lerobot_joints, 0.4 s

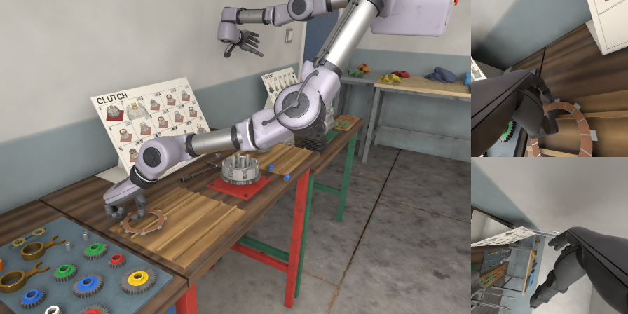R joints 71 -4 17 104 97 -152, 643 -365 338, -59 -67 -45, 68 -71 16, 96, tips 15 -12 123, 26 105 124, 5 106 125, -16 106 122, -40 102 103. L joints 11 29 58 19 -36 16, 484 578 10, 0 1 -100, -90 -43 -1, 8, tips 15 -29 109, 22 -62 110, 5 -43 74, -11 -40 66, -27 -38 59. Torso joints 599. Base. Camera -110 1017 492, 48 -78 -40, -84 -54 2
{"right_j1.pos": 71.5, "right_j2.pos": -3.9, "right_j3.pos": 16.9, "right_j4.pos": 104.0, "right_j5.pos": 96.6, "right_j6.pos": -152.1, "right_grip.pos": 100, "right_thumb_x.pos": 15.0, "right_thumb_y.pos": -12.1, "right_thumb_z.pos": 123.1, "right_index_x.pos": 25.9, "right_index_y.pos": 105.4, "right_index_z.pos": 124.4, "right_middle_x.pos": 5.0, "right_middle_y.pos": 106.3, "right_middle_z.pos": 125.3, "right_ring_x.pos": -16.1, "right_ring_y.pos": 106.2, "right_ring_z.pos": 121.7, "right_little_x.pos": -39.7, "right_little_y.pos": 102.0, "right_little_z.pos": 103.2, "left_j1.pos": 10.6, "left_j2.pos": 29.2, "left_j3.pos": 57.7, "left_j4.pos": 19.4, "left_j5.pos": -35.8, "left_j6.pos": 16.3, "left_grip.pos": 9, "left_thumb_x.pos": 15.4, "left_thumb_y.pos": -29.4, "left_thumb_z.pos": 108.7, "left_index_x.pos": 22.2, "left_index_y.pos": -62.2, "left_index_z.pos": 110.3, "left_middle_x.pos": 5.0, "left_middle_y.pos": -43.2, "left_middle_z.pos": 74.4, "left_ring_x.pos": -11.3, "left_ring_y.pos": -40.0, "left_ring_z.pos": 65.7, "left_little_x.pos": -27.1, "left_little_y.pos": -38.0, "left_little_z.pos": 59.4, "t1.pos": 598.9, "forward.pos": 0.0, "left.pos": 0.0, "turn_left.pos": 0.0}

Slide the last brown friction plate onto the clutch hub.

{"right_j1.pos": 71.5, "right_j2.pos": -3.9, "right_j3.pos": 16.9, "right_j4.pos": 104.0, "right_j5.pos": 96.6, "right_j6.pos": -152.1, "right_grip.pos": 100, "right_thumb_x.pos": 15.0, "right_thumb_y.pos": -12.0, "right_thumb_z.pos": 123.1, "right_index_x.pos": 25.9, "right_index_y.pos": 105.4, "right_index_z.pos": 124.4, "right_middle_x.pos": 5.0, "right_middle_y.pos": 106.3, "right_middle_z.pos": 125.3, "right_ring_x.pos": -16.1, "right_ring_y.pos": 106.2, "right_ring_z.pos": 121.8, "right_little_x.pos": -39.7, "right_little_y.pos": 102.0, "right_little_z.pos": 103.2, "left_j1.pos": 10.6, "left_j2.pos": 29.2, "left_j3.pos": 57.7, "left_j4.pos": 19.4, "left_j5.pos": -35.8, "left_j6.pos": 16.3, "left_grip.pos": 0, "left_thumb_x.pos": 15.5, "left_thumb_y.pos": -34.0, "left_thumb_z.pos": 108.2, "left_index_x.pos": 20.9, "left_index_y.pos": -53.3, "left_index_z.pos": 109.6, "left_middle_x.pos": 5.0, "left_middle_y.pos": -43.3, "left_middle_z.pos": 73.7, "left_ring_x.pos": -11.5, "left_ring_y.pos": -40.7, "left_ring_z.pos": 65.4, "left_little_x.pos": -27.3, "left_little_y.pos": -38.0, "left_little_z.pos": 59.1, "t1.pos": 598.9, "forward.pos": -0.1, "left.pos": -0.2, "turn_left.pos": 0.0}
